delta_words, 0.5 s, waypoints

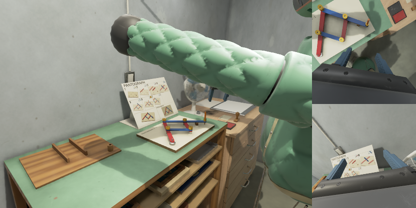R 202 163 1365, -92 7 40, 40 23 89, 110. L 322 241 945, -3 93 37, 100 0 9, 70. Camera 1345, 0 28 96, 100 0 0

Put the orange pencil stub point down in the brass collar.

done
